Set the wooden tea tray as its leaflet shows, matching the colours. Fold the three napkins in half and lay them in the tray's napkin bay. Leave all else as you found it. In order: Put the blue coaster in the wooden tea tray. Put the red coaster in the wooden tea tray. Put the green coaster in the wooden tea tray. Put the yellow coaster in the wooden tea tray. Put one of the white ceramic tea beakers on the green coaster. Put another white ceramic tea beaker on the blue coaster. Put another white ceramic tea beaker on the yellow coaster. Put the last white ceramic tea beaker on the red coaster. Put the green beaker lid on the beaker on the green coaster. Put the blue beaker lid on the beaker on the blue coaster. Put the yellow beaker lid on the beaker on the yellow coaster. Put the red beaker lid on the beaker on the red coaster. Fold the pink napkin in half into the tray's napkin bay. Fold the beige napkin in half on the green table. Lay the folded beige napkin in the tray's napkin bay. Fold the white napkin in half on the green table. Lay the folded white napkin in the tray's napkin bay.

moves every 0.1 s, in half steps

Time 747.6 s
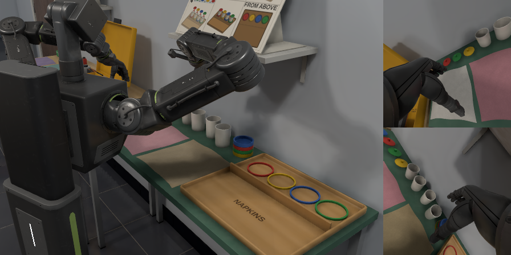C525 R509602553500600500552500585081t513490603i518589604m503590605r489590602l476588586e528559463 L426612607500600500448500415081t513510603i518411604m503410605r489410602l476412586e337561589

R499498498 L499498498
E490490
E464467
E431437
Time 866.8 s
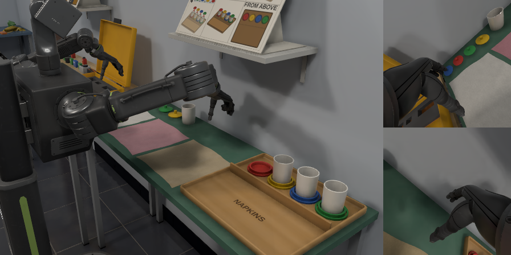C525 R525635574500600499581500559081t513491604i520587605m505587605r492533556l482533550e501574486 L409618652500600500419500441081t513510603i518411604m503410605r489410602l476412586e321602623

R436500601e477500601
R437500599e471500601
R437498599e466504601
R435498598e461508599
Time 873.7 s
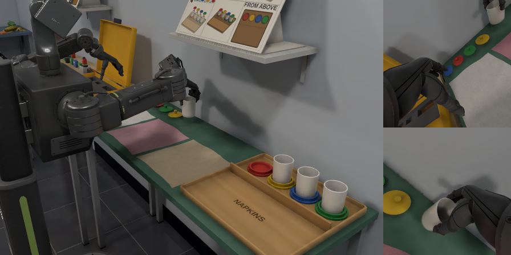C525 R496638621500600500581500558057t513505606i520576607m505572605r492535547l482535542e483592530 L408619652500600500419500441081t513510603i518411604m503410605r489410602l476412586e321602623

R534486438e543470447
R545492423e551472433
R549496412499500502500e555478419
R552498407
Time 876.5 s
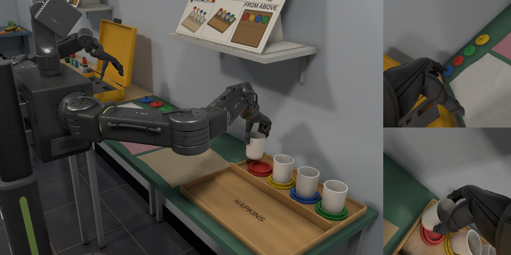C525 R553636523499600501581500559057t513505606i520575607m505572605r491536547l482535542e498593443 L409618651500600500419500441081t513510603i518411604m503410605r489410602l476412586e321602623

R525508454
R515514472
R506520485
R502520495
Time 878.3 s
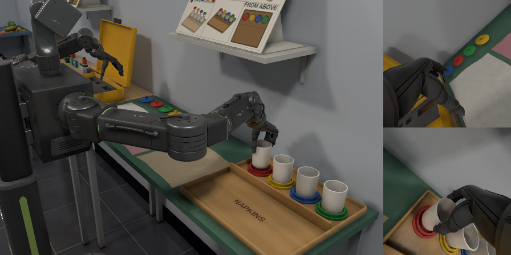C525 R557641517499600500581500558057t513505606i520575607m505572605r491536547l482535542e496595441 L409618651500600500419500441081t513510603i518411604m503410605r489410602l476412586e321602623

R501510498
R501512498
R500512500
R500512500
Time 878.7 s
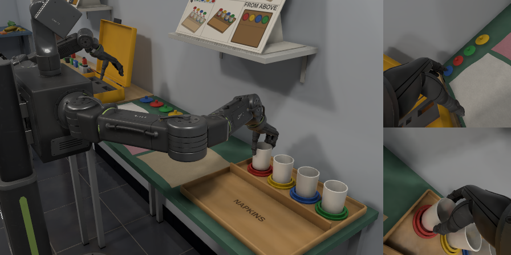C525 R557643517499600500581500558057t513505606i520575607m505572605r491536547l482535542e496595441 L409618651500600500419500441081t513510603i518411604m503410605r489410602l476412586e321602623

R500512500499500497500e502496505
R498510499
R498506499
hold
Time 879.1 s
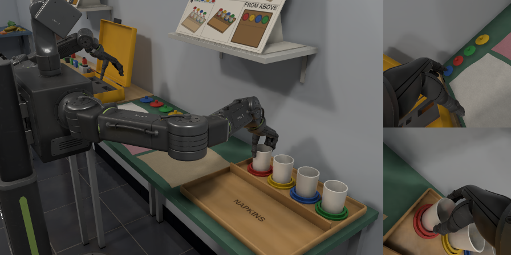C525 R557645517500600500581500558057t513505606i520575607m505572605r491536547l482535542e497595441 L409618651500600500419500441081t513510603i518411604m503410605r489410602l476412586e321602623

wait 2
Rt499505500m500495499
Rt500501500m500499500
Rt500499500i500501500m500501500
Rt500498500i500502500m500502500
Rt500498500i500503500m500502500
Rt500497501i500503500m500503500
Rt500492499i500507499m500511500r500500502l500499503
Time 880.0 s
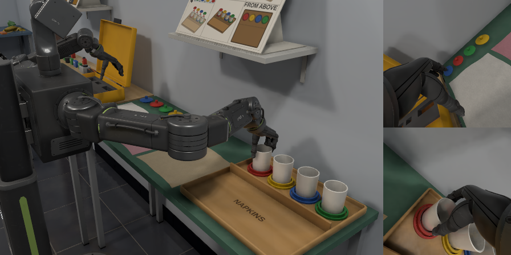C525 R557645518501600500581500558065t513500606i520579607m505576605r491536547l482535542e497595441 L409618651500600500419500441081t513510603i518411604m503410605r489410602l476412586e321602623

Rt500492499i500508498m500513500r500499503
Rt500493498i500507498m500510500r500498506l501498505
Ri500503499l500499503
Rr500500503
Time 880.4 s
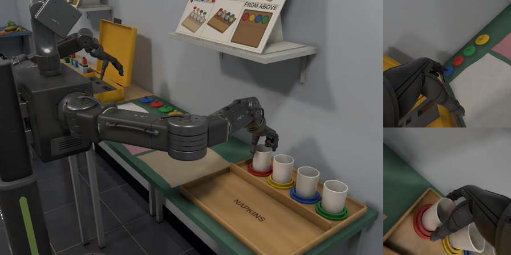C525 R557645518501600500581500558081t513492604i520587605m505587606r491534553l482533547e497595441 L409618651500600500419500441081t513510603i518411604m503410605r489410602l476412586e321602623

Rr500500502l500500501
Ri500501500l501500501
Rr500500502l501500502
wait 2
R498490499l500500501
R499478497
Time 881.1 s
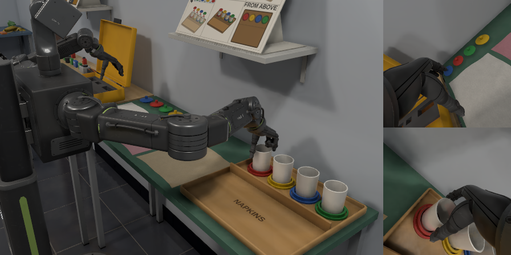C525 R557645517501600500581500558081t513492604i520587605m505587606r491534555l482533550e497595441 L409618651500600500419500441081t513510603i518411604m503410605r489410602l476412586e321602623

R499462497
R498450499501498503500
R496448505
R489454515
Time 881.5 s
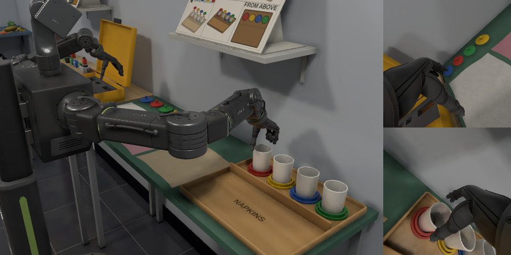C525 R557637518499600500581500559081t513492604i520587605m505587606r491534555l482533550e496593441 L409618651500600500419500441081t513510603i518411604m503410605r489410602l476412586e321602623

R477466533500500500500
R461480553
R449490571
R441494583
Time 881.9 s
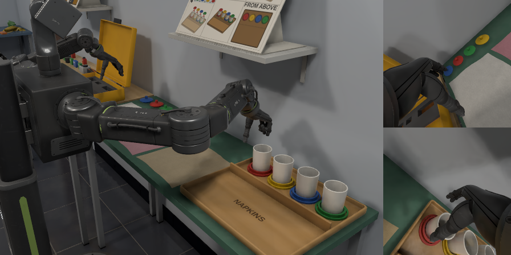C525 R551634526500600500581500559081t513492604i520587605m505587606r491534555l482533550e498592444 L409618651500600500419500441081t513510603i518411604m503410605r489410602l476412586e321602623

R443496580e518486547
R450498570
R459498554
R470498539
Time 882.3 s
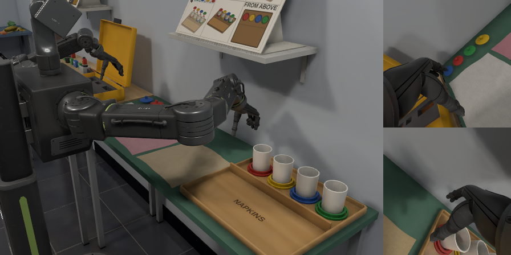C525 R544634538500600500581500559081t513492604i520587605m505587606r491534555l482533550e501590451 L409618652500600500419500441081t513510603i518411604m503410605r489410602l476412586e321602623

R481498522
hold
hold
hold
hold
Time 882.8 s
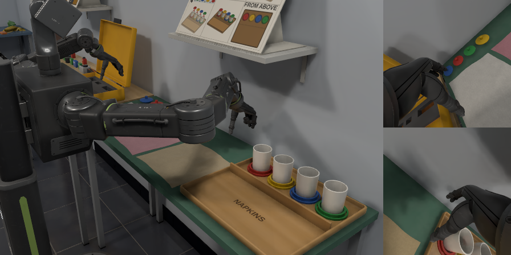C525 R542634540500600500581500559081t513492604i520587605m505587606r491534555l482533550e501590453 L409618652500600500419500441081t513510603i518411604m503410605r489410602l476412586e321602623

B500504500
B500515500
B499530500
B499543500
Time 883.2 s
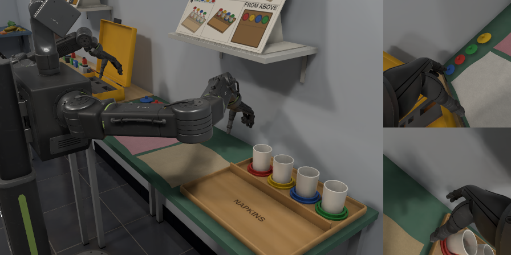C525 R541634542499600501581500559081t513492604i520587605m505587606r491534555l482533550e497590458 L407618654500600500419500441081t513510603i518411604m503410605r489410602l476412586e317602628

B499552500
B499555500
B499554500
B499547500
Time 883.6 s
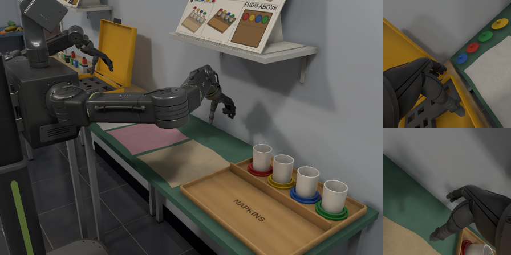C525 R526634561500600500581500559081t513492604i520587605m505587606r491534555l482533550e484590476 L392619673500600500419500441081t513510603i518411604m503410605r489410602l476412586e303602647

B499536500
B499522501
hold
hold
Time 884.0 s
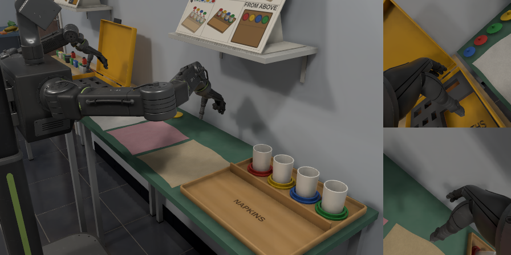C525 R518633572500600500581500559081t513492604i520587605m505587606r491534555l482533550e477590485 L384619684500600500419500441081t513510603i518411604m503410605r489410602l476412586e297602655

hold
hold
hold
hold
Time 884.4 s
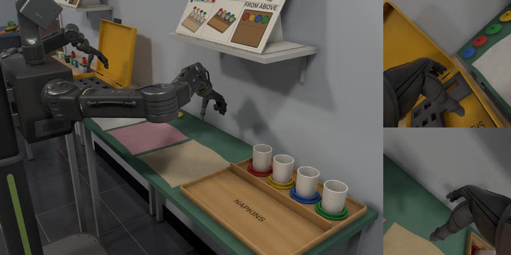C525 R518634572500600500581500559081t513492604i520587605m505587606r491534555l482533550e478590485 L385618683500600500419500441081t513510603i518411604m503410605r489410602l476412586e297602655

hold
hold
hold
hold
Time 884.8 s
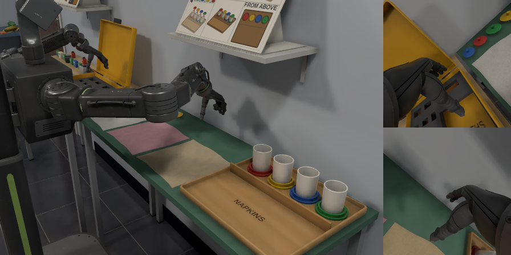C525 R518634572500600500581500559081t513492604i520587605m505587606r491534555l482533550e477590485 L385618683500600500419500441081t513510603i518411604m503410605r489410602l476412586e297602655

R492500508t500504501i500498501m500499500
R488500517500498500500t500510501i500493501m500494500
R478502534500496500500t500514501i500489501m500489500
R470504548500494500500t500512500i500490500m500489500
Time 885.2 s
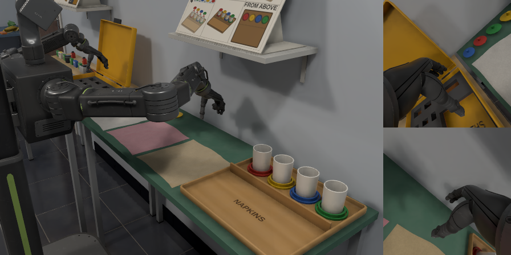C525 R517634574500600500580500560068t513500605i520580606m505582606r491534555l482533550e478590487 L385618683500600500419500441081t513510603i518411604m503410605r489410602l476412586e297602655

R460506565500494500500t499510500i500492499m500489500
R452508579500492500500t499510499i500492499m500488499
R444510591500492500500t500506500i500490500m500488500e513494576
R442510597500492500500t500505500i500495500m500495500
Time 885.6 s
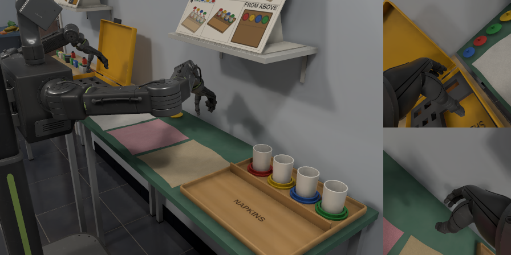C525 R511635584500600500578500562046t512511605i520571605m505569605r491534555l482533550e480590496 L385618683500600500419500441081t513510603i518411604m503410605r489410602l476412586e297602655

R440510600502492501500t500503500i500495500m500496500
R438510600502490501500t500502500i500499500m500499500
R438508601503490499500t501506499i500496499m500496499r500500499l501500499
R438508601501490498500t500501500i500499500m500499500r500499500l501500500e494500598
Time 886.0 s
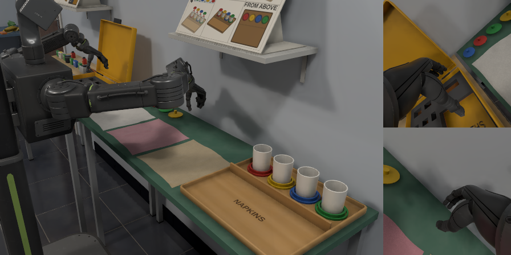C525 R501637602499600500575501566036t513516604i520565605m505564605r491534555l482533550e481589510 L385618683500600500419500441081t513510603i518411604m503410605r489410602l476412586e297602655

R438510601501490498500t500506499i500496499m500496499r500500499l500500499e489500600
R438510600500490500500t500498500i500500501m500501500r500500501l500500501e483502602
R440510600502490501500e479504598
R440510600502490501500
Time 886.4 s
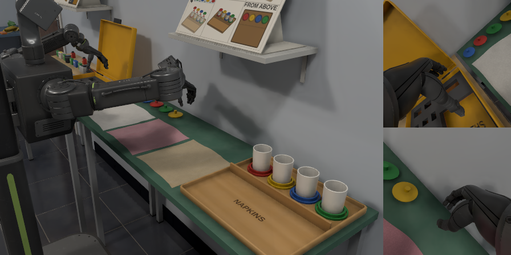C525 R492639617500600499572501570032t513518604i520563605m505562605r491534555l482533550e479589526 L384619683500600500419500441081t513510603i518411604m503410605r489410602l476412586e297602655

R438510600503490499500
R438510600503490499500
R438508600503490499500i500500499
R440508600503490499500
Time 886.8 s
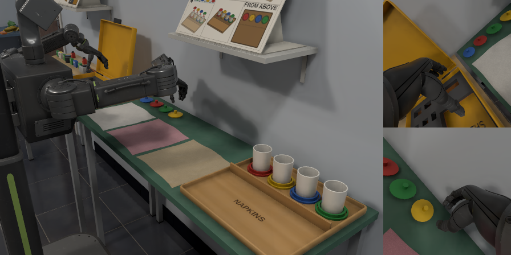C525 R482641635499600499567501574035t513516604i520563606m505563605r491534556l482533550e473591542 L384618683500600500419500441081t513510603i518411604m503410605r489410602l476412586e297602655

R444508593503492499500e445510594
R448512582501492498500
R458516566
R463522554
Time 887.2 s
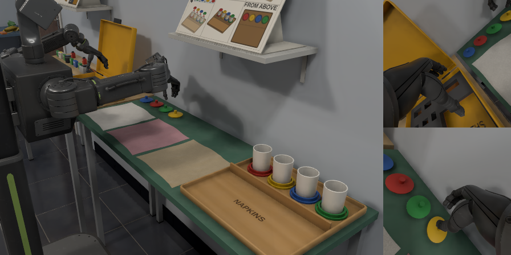C525 R474642648500600499564501577035t513516604i520563605m505563605r491534556l482533550e465593556 L384618683500600500419500441081t513510603i518411604m503410605r489410602l476412586e297602655

R470526544503498499500
R473532536e466538537 Le504498502
R479532528
R482526521
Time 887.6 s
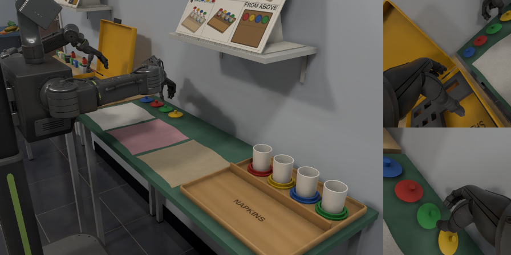C525 R469647656500600500563500578035t513516604i520563605m505563605r491534556l482533550e459598562 L384619683500600500419500441081t513510603i518411604m503410605r489410602l476412586e297602655

R489516510
hold
hold
R499500497
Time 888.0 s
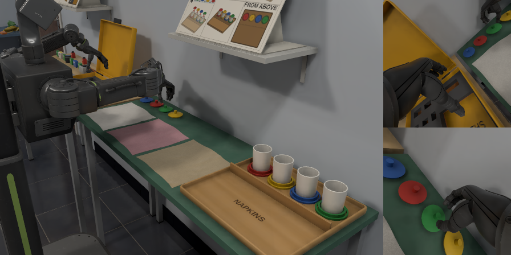C525 R467650658500600500563500578035t513516604i520563605m505563605r491534556l482533550e457600564 L384618683500600500419500441081t513510603i518411604m503410605r489410602l476412586e297602655

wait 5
R502498496
hold
hold
hold
R499506497
R497514497
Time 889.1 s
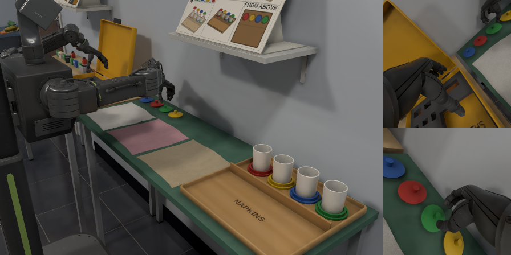C525 R468650658500600500563500578035t513516604i520563605m505563605r491534556l482533550e457600564 L384618683500600500419500441081t513510603i518411604m503410605r489410602l476412586e297602655

R497522497
R499526497
R499526497
R499524497
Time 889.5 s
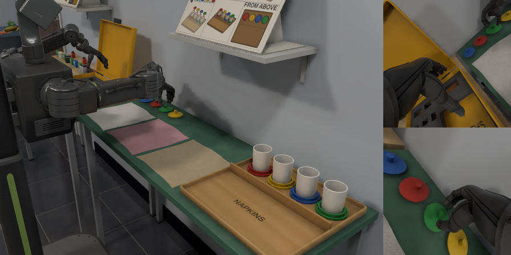C525 R468654658500600500563500578035t513516604i520563605m505563605r491534556l482533550e457602564 L384618683500600500419500441081t513510603i518411604m503410605r489410602l476412586e297602655

R499516497
R499508497500500500500
hold
hold
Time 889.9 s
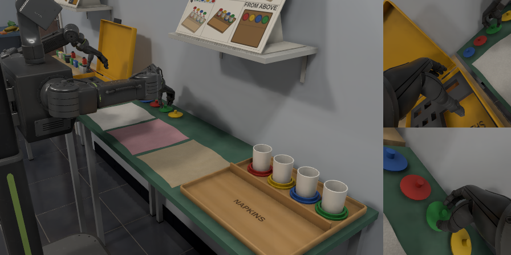C525 R467656658500600500563500578035t513516604i520563605m505563605r491534556l482533550e457603564 L384618683500600500419500441081t513510603i518411604m503410605r489410602l476412586e297602655

hold
Rt500502500i500498500m500498500
R499498497t500504500i500496500m500496500
hold
Rt500504500i500496500m500496500
Rt500503500i500496500m500496500
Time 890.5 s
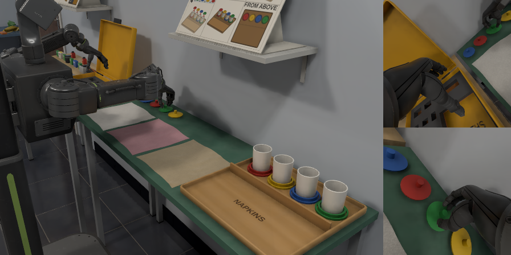C525 R467656658500600500563500578028t513519604i520559605m505559605r491534556l482533550e457603564 L384618683500600500419500441081t513510603i518411604m503410605r489410602l476412586e297602655

Rt500503500m500496500
Rt500503500i500496500m500496500
Rt500503500i500496500m500496500
Rt499503500m500496500
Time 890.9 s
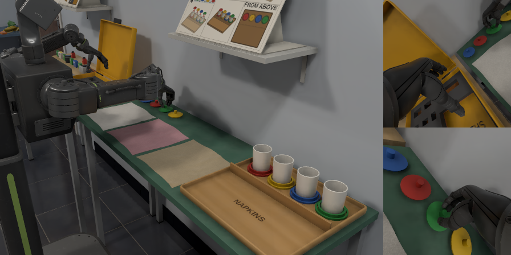C525 R467656658500600500563500578021t513522604i520555605m505555605r491534556l482533550e457603564 L384618683500600500419500441081t513510603i518411604m503410605r489410602l476412586e297602655

Rt499503500i500496500m500496500
Rt500504500i500496500m500496500
Rt500504500i500496500m500496500
Rt500504500i500496500m500496500
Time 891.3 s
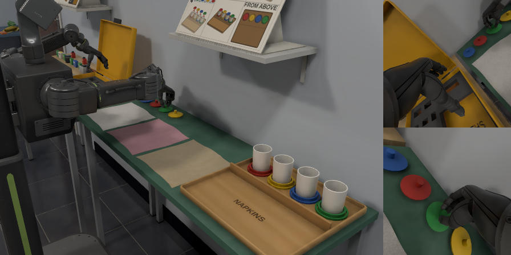C525 R467656658500600500563500578012t513526604i520551605m505550605r491534556l482533550e457603564 L384618683500600500419500441081t513510603i518411604m503410605r489410602l476412586e297602655

Rt500504500i500496500m500498500
Rt500499500i500496500m500501500
Rt500501500i500499500m500499500
Rt500506498i499499499m500496498r500500499l500500499
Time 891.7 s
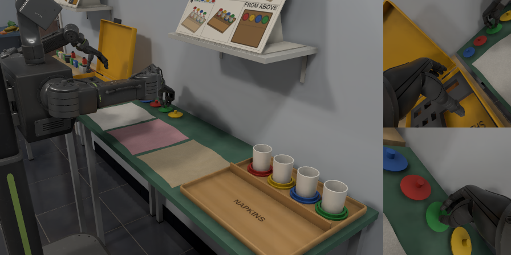C525 R467656658500600500563500578010t513526605i520548606m505550605r491534556l482533550e457603564 L384618683500600500419500441081t513510603i518411604m503410605r489410602l476412586e297602655

Rt501511497i499497498m500495498r500500497l501500498
Rt501508498i499498499
Rt501508498i499497499l501500498
Rr500500498l500500498
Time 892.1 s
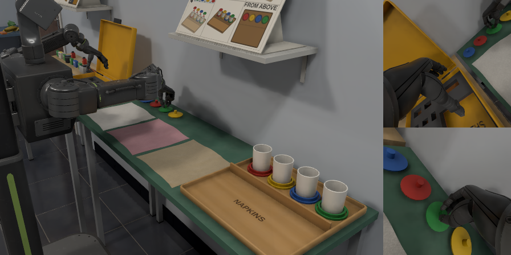C525 R467656658500600500563500578007t513528604i520548605m505549605r491534553l483533548e457603564 L384618683500600500419500441081t513510603i518411604m503410605r489410602l476412586e297602655

Rt500508498i499496499r500500498
Rt500509497r500500498l500500498
Rr500500498
Rr500500498l501501498
Rm500495498r500500498
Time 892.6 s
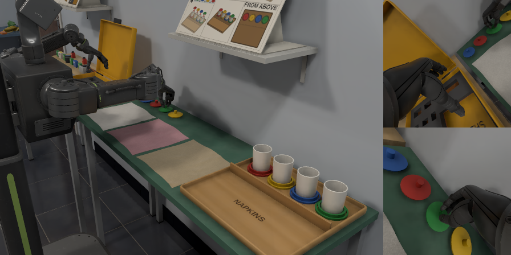C525 R467656658500600500563500578007t513529604i520548605m505549605r492534550l482533545e457603564 L384618683500600500419500441081t513510603i518411604m503410605r489410602l476412586e297602655

R499490497i499495498r500501498l500501498
R499480497t500510497r500501498
R499470497
R499466497l500501499
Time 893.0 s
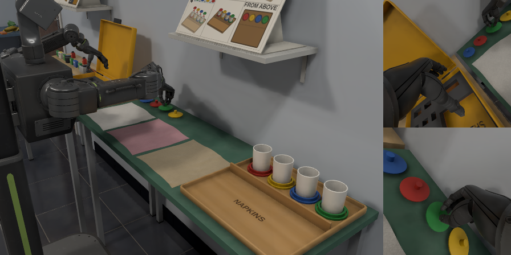C525 R467653658500600500563500578007t512529604i519548605m505549605r492535548l482534544e457602564 L384618683500600500419500441081t513510603i518411604m503410605r489410602l476412586e297602655

R501466494t501510497r500501499
R501468492t501511497m499494498
R506470485
R510470478500502500500r500501499
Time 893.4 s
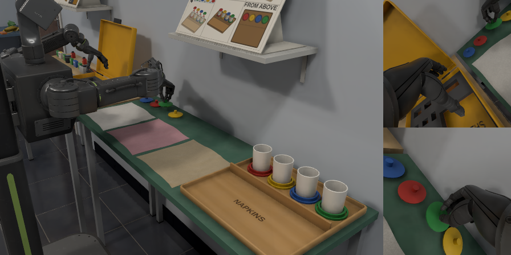C525 R468649658500600500563500578007t512529604i519548605m505549605r492535547l482535543e458600563 L384618683500600500419500441081t513510603i518411604m503410605r489410602l476412586e297602655

R518472460500506500500t501511496m500494497
R527474444499508502500
R537474427499510502500
R542474416499510502500
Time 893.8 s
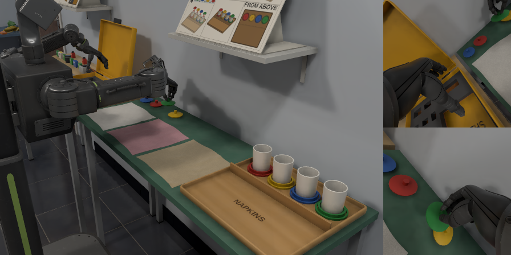C525 R472645649500600500566500575007t513529604i519548605m505548605r492536547l482535543e464598556 L384618683500600500419500441081t513510603i518411604m503410605r489410602l476412586e297602655

R544474410500510500500
R545474408500512500500
R546474406498512499500e543480423
R546474406497512501500e537462422
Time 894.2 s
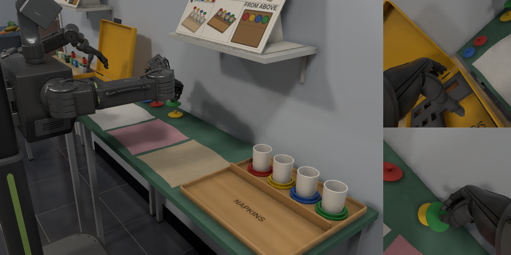C525 R479641635500600500571500571007t513529604i519548605m505548605r492536547l482535543e473596544 L384618683500600500419500441081t513510603i518411604m503410605r489410602l476412586e297602655

R546474406497512501500e533460416
R546474406499512502500e529466414
R546474406499512502500e523462418
R547472405499512502500e519464417
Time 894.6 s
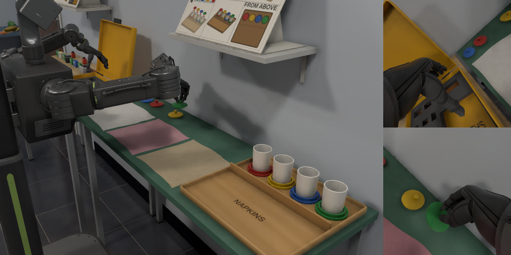C525 R487637620500600500575500566007t513529604i519548605m505548605r492536547l482535543e478590530 L385618683500600500419500441081t513510603i518411604m503410605r489410602l476412586e297602655

R544474406498512499500e515468417
R543474408498512499500e512480418
R540476415498510499500e508486427
R537478427499510502500e505488434
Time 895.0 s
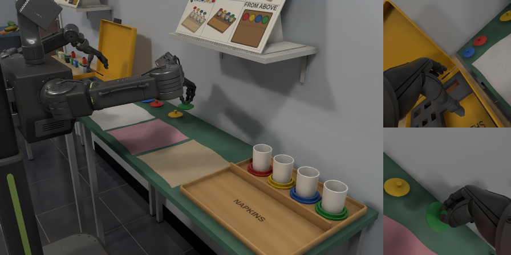C525 R493633608500600500579500562007t513529604i519548605m505548605r492536547l482535543e480586517 L384618683500600500419500441081t513510603i518411604m503410605r489410602l476412586e297602655

R529484440
R519488456499506502500
R512492473
hold
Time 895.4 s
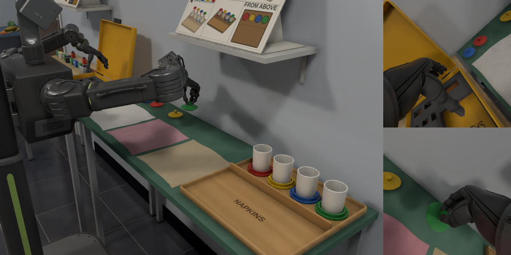C525 R497631600499600500581500559007t513529604i519548605m505548605r492536547l482535543e480584510 L384618683500600500419500441081t513510603i518411604m503410605r489410602l476412586e297602655

hold
hold
hold
B500497500
B500489500
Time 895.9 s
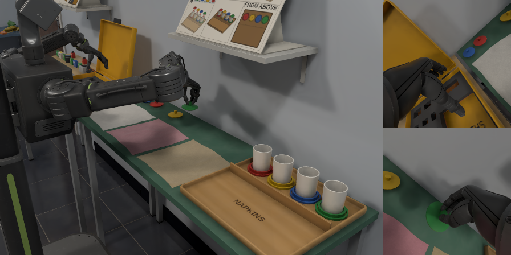C525 R497631600499600500581501558007t513529604i519548605m505548605r492536547l482535543e481584509 L385619683500600500419500441081t513510603i518411604m503410605r489410602l476412586e297602654

Rt500510496 B500477501
B500464501
B500453501
B500445501
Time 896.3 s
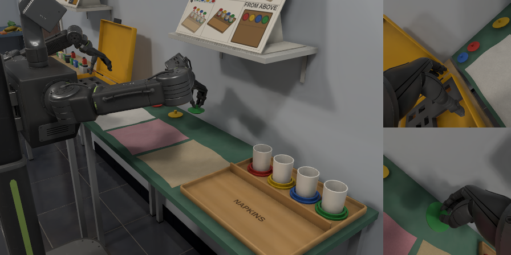C525 R504631591500600500581501559007t512529604i519548605m505548605r492536547l482535543e489585497 L391619674500600500419500441081t513510603i518411604m503410605r489410602l476412586e305602643

B500440501
B500437501
B500436501
B500437501
